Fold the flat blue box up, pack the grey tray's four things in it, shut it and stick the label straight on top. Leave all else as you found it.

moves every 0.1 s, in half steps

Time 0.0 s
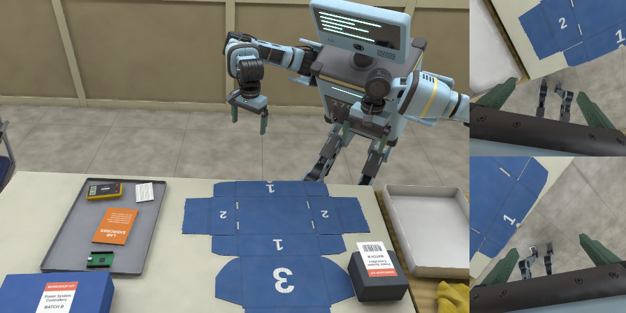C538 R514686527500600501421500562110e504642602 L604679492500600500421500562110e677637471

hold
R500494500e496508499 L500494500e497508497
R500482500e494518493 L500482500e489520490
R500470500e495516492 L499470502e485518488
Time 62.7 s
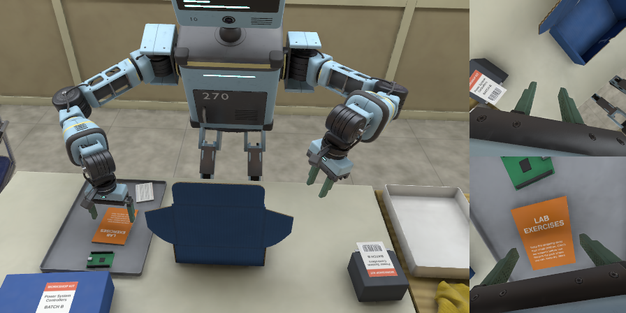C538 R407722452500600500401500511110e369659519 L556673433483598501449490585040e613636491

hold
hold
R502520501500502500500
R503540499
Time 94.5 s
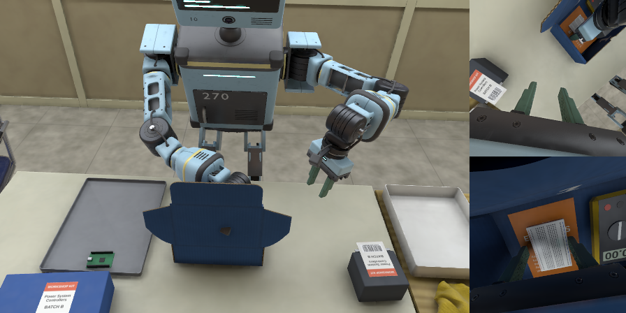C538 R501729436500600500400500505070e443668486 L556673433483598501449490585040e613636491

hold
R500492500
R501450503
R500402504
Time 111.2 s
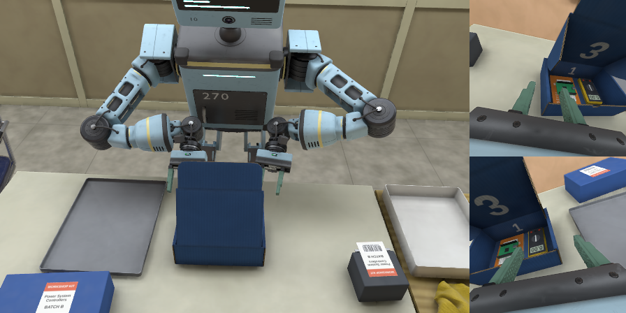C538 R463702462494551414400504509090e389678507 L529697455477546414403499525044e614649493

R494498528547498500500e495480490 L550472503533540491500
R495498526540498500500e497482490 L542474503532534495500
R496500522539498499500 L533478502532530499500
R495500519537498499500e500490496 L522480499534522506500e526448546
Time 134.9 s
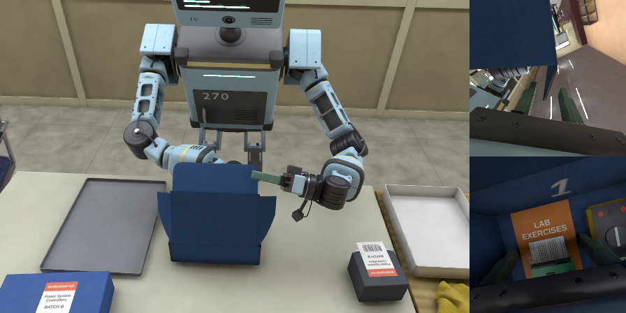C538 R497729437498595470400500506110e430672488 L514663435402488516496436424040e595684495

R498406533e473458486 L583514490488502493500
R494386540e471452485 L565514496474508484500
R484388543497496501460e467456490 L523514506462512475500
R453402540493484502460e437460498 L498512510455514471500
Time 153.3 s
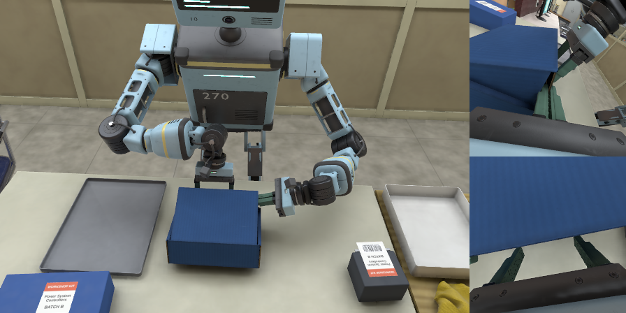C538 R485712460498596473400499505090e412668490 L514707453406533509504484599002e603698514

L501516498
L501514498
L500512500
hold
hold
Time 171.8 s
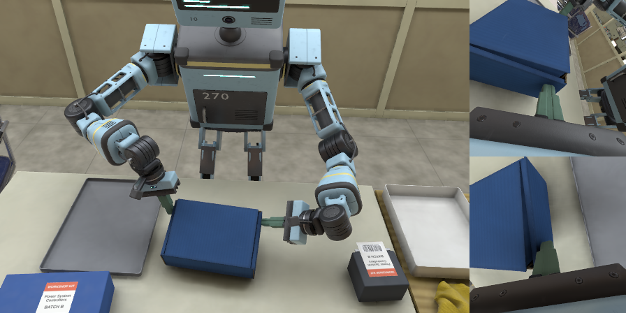C538 R455708445528595489406529515000e384660503 L523708434421547539515454587000e583678486

R512528526468498501500 L496532528469500508500
R511528523470498502500 L495530524472500507500
R510526519474500501500 L494530521475500506500
R511524517477500500500 L494526517476500506500
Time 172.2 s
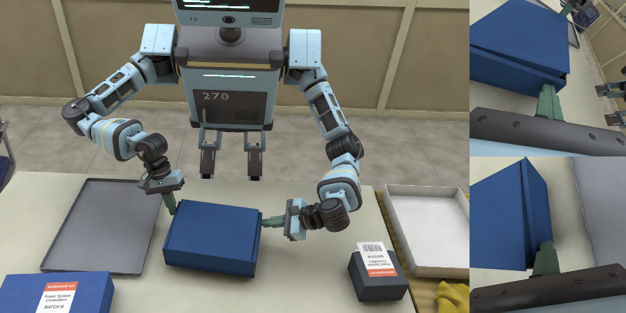C538 R455714450525592469405529510000e378664509 L524714439419551528516473595000e592686495

R510520512481498499500 L493524514481502506500
R511514510485498501500 L494518511483502505500
R511510506489498500500 L493512508488500504500
R507504505492498497500e496500505 L492508505
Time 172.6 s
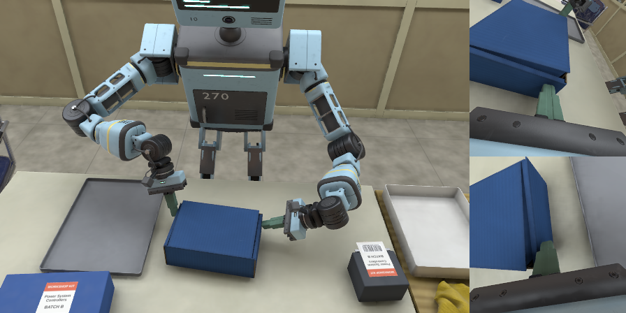C538 R456717451523589460404527506000e377667512 L524718440418552523517483597000e595689499

R499502504 L497504503
R490494505 L504502501
R483464505 L511500498
R486432503502500501540 L516500497
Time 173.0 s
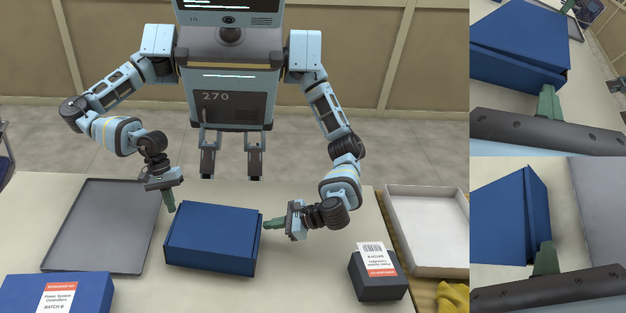C538 R453712452524588460404529506000e374665514 L526718440417551523517483597000e596690500

R511428498509500505540
R541448494517502511540
R566472488527504514540e580478416
R577494488530504517540e600482413
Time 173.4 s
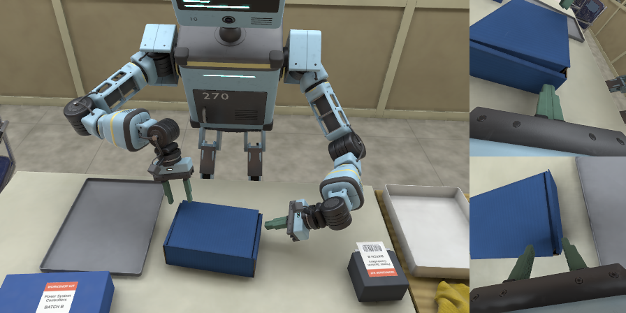C538 R463702451516595473403520511056e383660503 L526718440417551523517483597000e596689500

R581502487530504517540e610486421
R583502490530504517526
R581500487530504517500
R576502490529504515500
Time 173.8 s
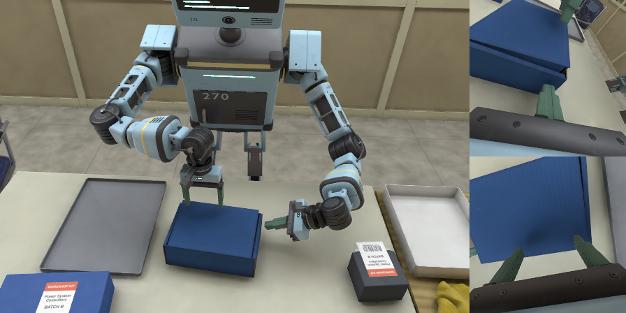C538 R481703448503600495401504516089e408657487 L526718440417551523517483597000e596689500

R547502494518502509500
R516500497
L500500500498500499500
L500500500
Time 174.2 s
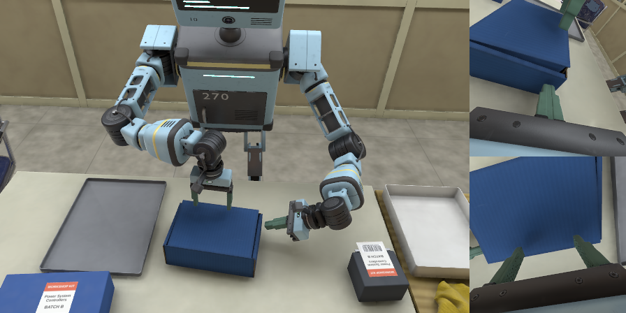C538 R485703447500600500401500517089e418656484 L526718440418552523517484597000e596689500

hold
hold
hold
R501500498
hold
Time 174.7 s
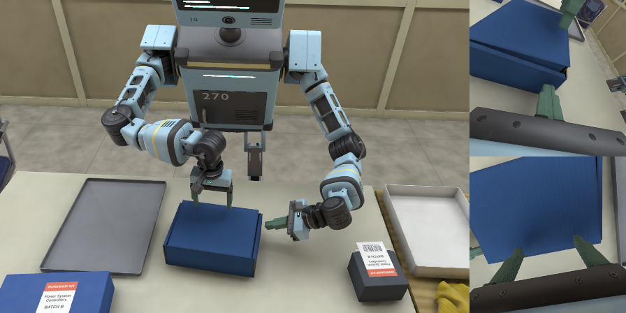C538 R485703447501600500401501517089e418656484 L526718440418552523517484597000e596689500

hold
hold
R498502499
R498506499
R498510499500502500500
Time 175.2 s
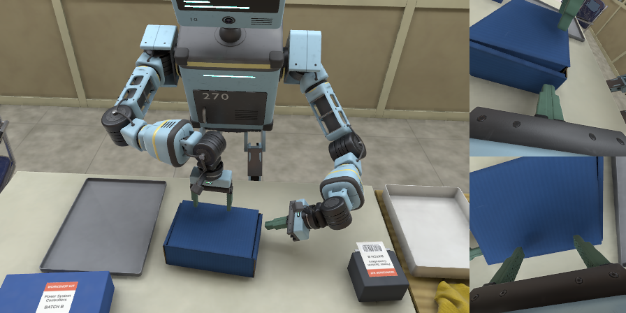C538 R485704447501600500402501517089e418656485 L526718440418552523517484597000e596689500

R498510499
R499510497
R499512497
R500512500
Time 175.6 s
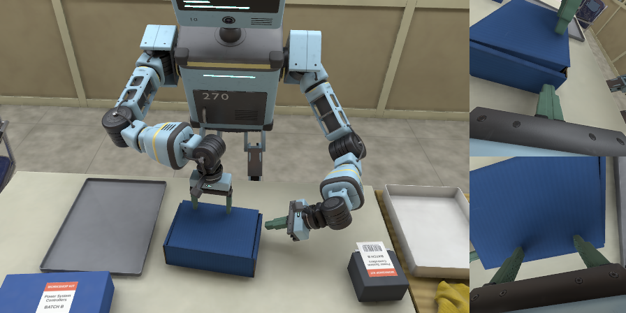C538 R484706447500600500402500518089e418657485 L526718440418552523517484597000e596689500

R500510500
R500510500
R500514500
R500514500
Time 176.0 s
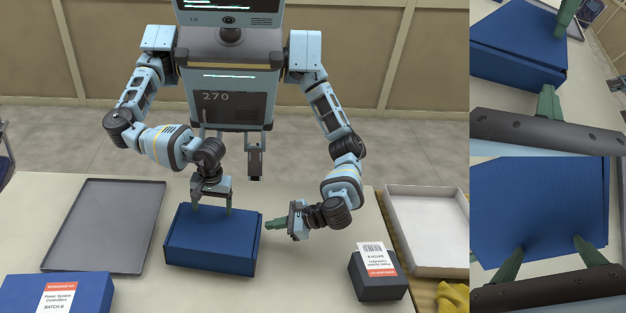C538 R484709447501600500402501518089e418659485 L526718440418552523517484597000e596689500

R500512500
R500512500
R500512500
R500512500
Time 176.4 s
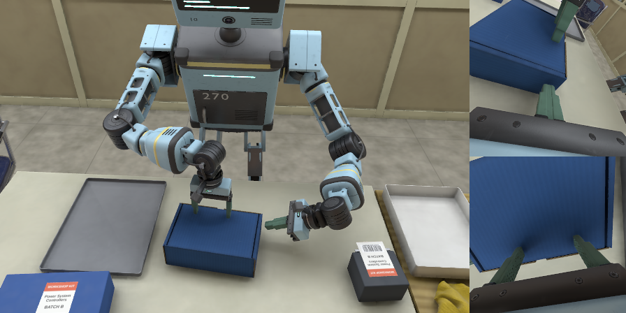C538 R484711447500600500402500518089e418660485 L526718440418552523517484597000e596689500

R500510500
hold
hold
R492460497498494499460e491472497 L521452495503498503500
R483420494496486500460 L542408490506492507530
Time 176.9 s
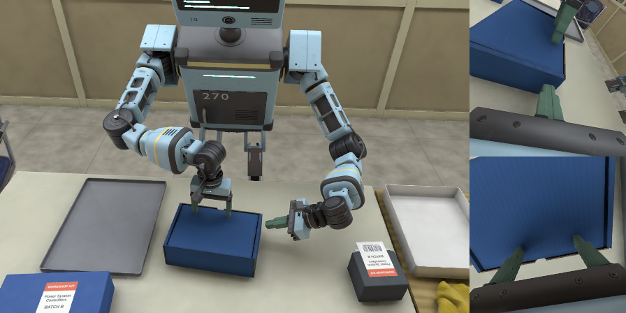C538 R484711447500600500402500517089e417658485 L527717440417551523517484597000e597688500

R466422488489472500460 L553412490514478514500
R452456485487458501460 L551452493523464523500
R444470479482452502460 L550472491528458527500e548518554
R444474479482452502460 L551480489529456530500e543518558
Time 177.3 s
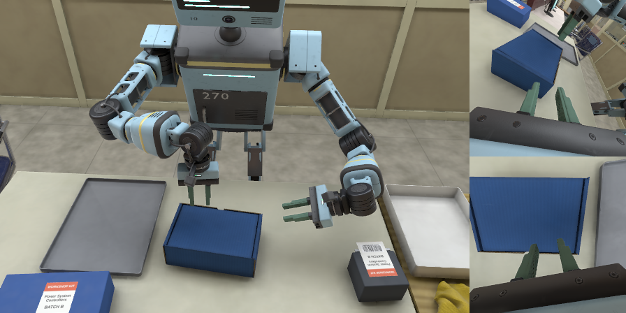C538 R474696443501599489401499488027e408651487 L539701437407536508497470595030e607688507

R446476480484452503500 L551484489528456529500e535520562
R446472478482452502500 L551484489528456529500e530520562
R446476480482452502500 L551486489528458529500
R446476480482452502500 L552486487528458529500
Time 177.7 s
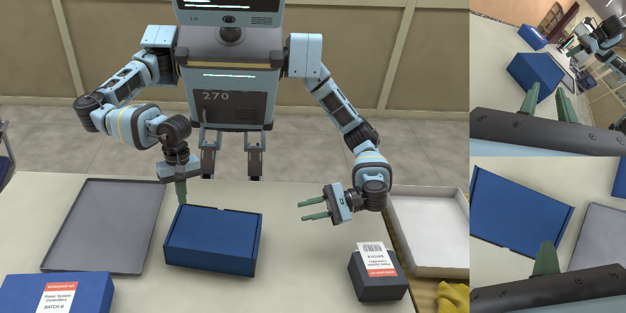C538 R463691439505597477411494454000e395648492 L551698435403516482476449582030e614692520

R446474480484450503500 L554486488528456529500
R449476481484454503500 L554486488528456529500
R467484490489472502500 L555488488528458527500
L556488487528458527500
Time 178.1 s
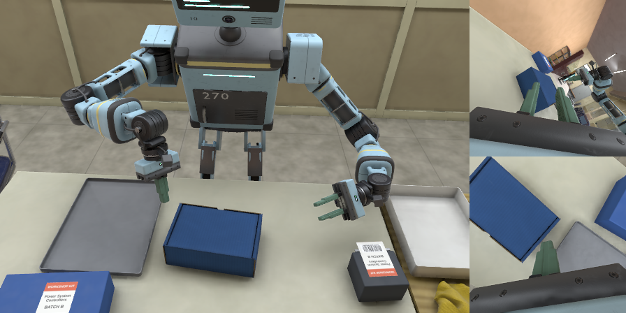C538 R452686436512595470429487431000e385647498 L563695432412503453466427559030e619694534

R503500499500498500500 L558490487528456529500
L560492488528456529500e522494555
Re500494500 L557492489528458529500e527484548
L559490490526458527500
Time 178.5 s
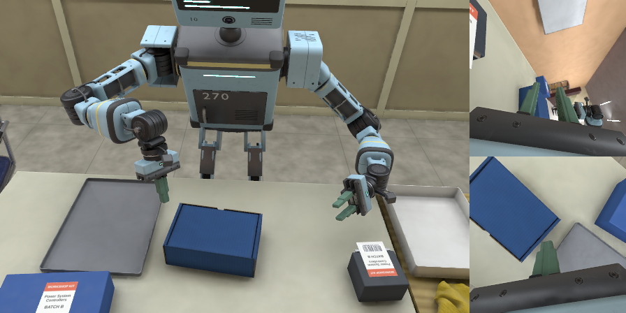C538 R453686435512595470430487430000e385647498 L575693429432499427468410531030e624693545

L561494490528456527500
L561496490528456527500
L561498490528456527500
L563496491528456529500
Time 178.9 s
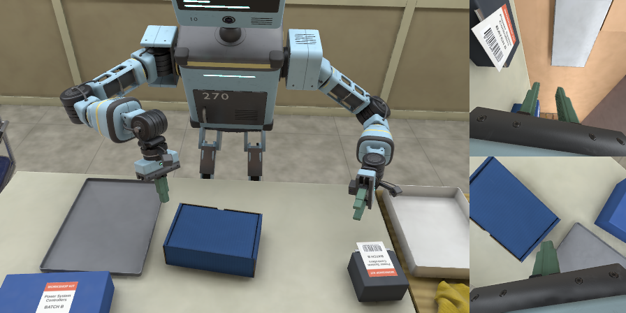C538 R453686435512595470430487430000e385646498 L587691428455503411480402507030e633682551

L562498493528456529500e550394484
L559500496527458525500
L539498497516474514500
L515500499506490507500
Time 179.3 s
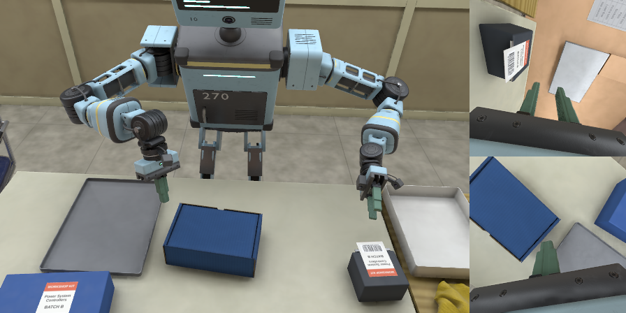C538 R453686435512595470430487430000e385646498 L600690426483515403501401484030e641662547

hold
L500500500
L500506500
L502534501496500499500
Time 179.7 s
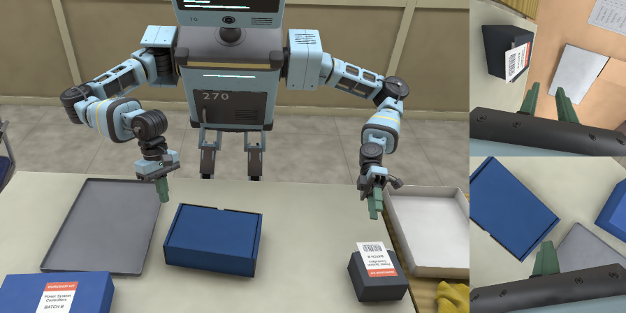C538 R453686435512595470430487430000e385646498 L600691426484516403502401484030e641663547

L502564501492500499500
L504578501489500500500
L504576500489500500500
L502564488490500498500
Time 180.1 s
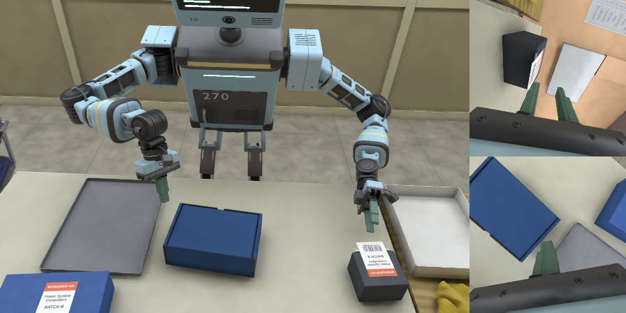C538 R453686435512595470430487430000e385646498 L601706427484509402502401490030e630686554

L498546476490500498500
L495524466492500499500
L493510466
L498502478498498499500
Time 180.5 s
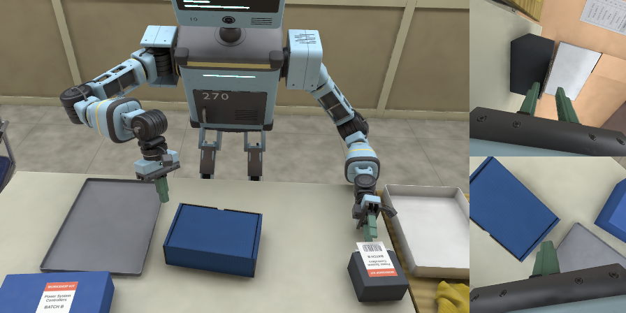C538 R453686435512595470430487430000e385646498 L600713421484504401501400495030e616702551

hold
hold
L499498502500500500470
hold
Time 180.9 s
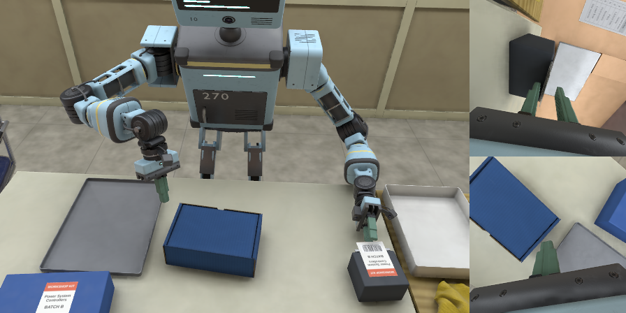C538 R453686435512595470430487430000e385646498 L600713420484504401501400496020e615702550

L500500500
hold
hold
hold
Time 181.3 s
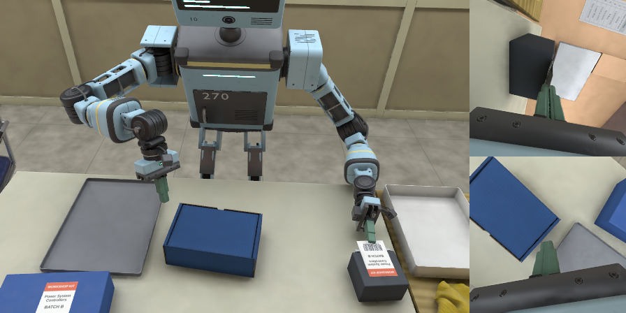C538 R453686435512595470430487430000e385646498 L600713420484504401501400496000e616702550

L502464501
L501428503
L493414508
L477426511502502501500
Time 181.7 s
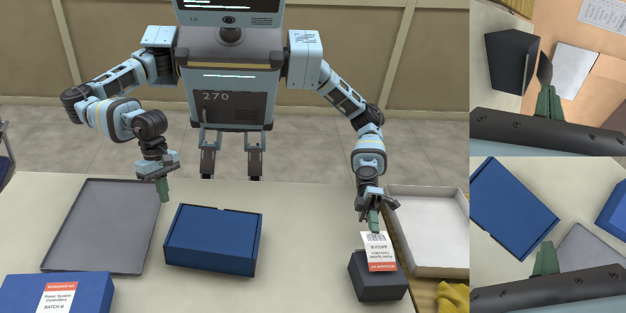C538 R453686435512595470430487430000e385646498 L600700420485504401501400496000e629687548

L437450515502506501500
L399476520502508501500e507480475
L378494523500508500500e489512472
L376500525500508500500e478528468
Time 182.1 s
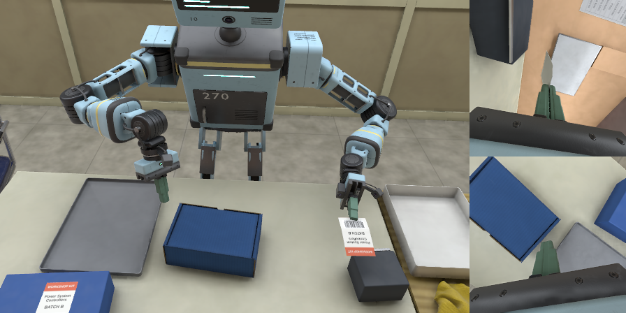C538 R453686435512595470430487430000e385646498 L581693424480504402501400495000e633680542

L376502525500508500500e467538467
L376502525500508500500e459544466
L374502524501508498500e452550463
L374502524503508499500
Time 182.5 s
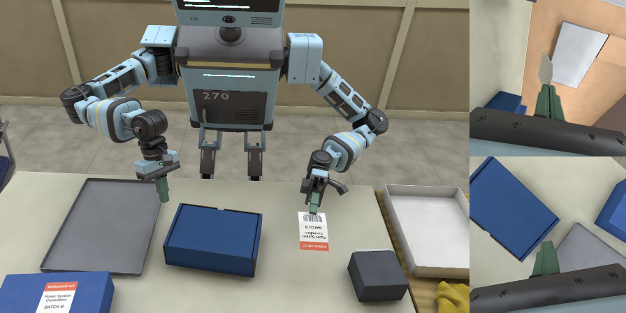C538 R453686435512595470430487430000e385646498 L554694430475505403500400495000e624689535

L376502525502508501500
L376502525500508500500
L378504525500508500500
L378502523500508500500
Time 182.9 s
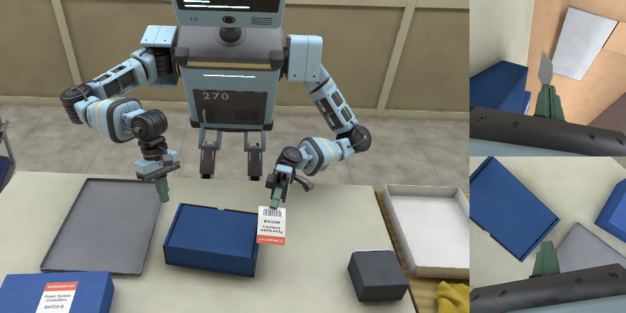C538 R453686435512595470430487430000e385646498 L527695435470506405500400494000e608701527

L377502523502508501500
L376502525502508501500
L376502525500508500500
L387504522501508498500
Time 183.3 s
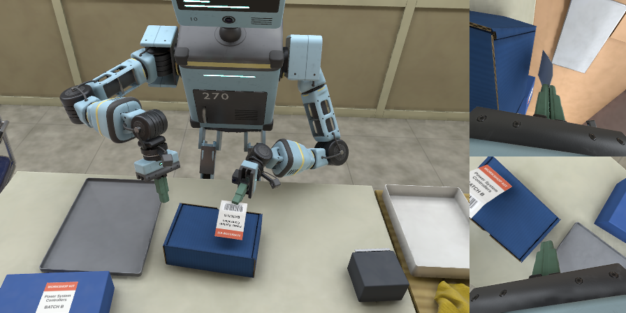C538 R453686435512595470430487430000e385646498 L499696440464506407500400493000e588710521

L429502514
hold
R500500500
hold
